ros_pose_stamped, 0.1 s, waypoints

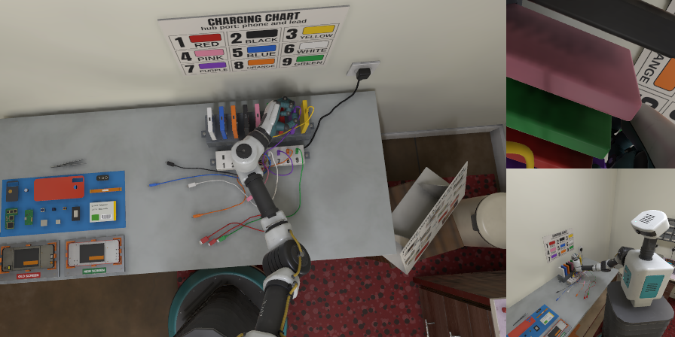R 368 -726 994, -49 -83 -28, 84 -53 12, 0, tips 14 38 104, 18 58 108, 7 45 63, -10 43 56, -22 41 51. Base. Camera 197 -388 2091, 13 -11 -99, -70 -71 -1
pose: {position: {x: 0.3684, y: -0.7263, z: 0.9940}, orientation: {x: 0.720, y: 0.353, z: -0.499, w: 0.329}}
gripper: {position: 0.0000}
thumb: {thumb_x: 0.0138, thumb_y: 0.0383, thumb_z: 0.1040}
index: {index_x: 0.0183, index_y: 0.0580, index_z: 0.1082}
middle: {middle_x: 0.0066, middle_y: 0.0447, middle_z: 0.0631}
ring: {ring_x: -0.0101, ring_y: 0.0431, ring_z: 0.0565}
little: {little_x: -0.0218, little_y: 0.0413, little_z: 0.0512}
base: {forward: 0.0000, left: 0.0000, turn_left: 0.000}

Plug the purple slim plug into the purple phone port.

pose: {position: {x: 0.3676, y: -0.7262, z: 0.9909}, orientation: {x: 0.717, y: 0.354, z: -0.503, w: 0.327}}
gripper: {position: 0.0095}
thumb: {thumb_x: 0.0180, thumb_y: 0.0294, thumb_z: 0.1072}
index: {index_x: 0.0172, index_y: 0.0650, index_z: 0.1076}
middle: {middle_x: 0.0066, middle_y: 0.0430, middle_z: 0.0731}
ring: {ring_x: -0.0101, ring_y: 0.0411, ring_z: 0.0645}
little: {little_x: -0.0208, little_y: 0.0393, little_z: 0.0582}
base: {forward: 0.0002, left: 0.0001, turn_left: 0.000}
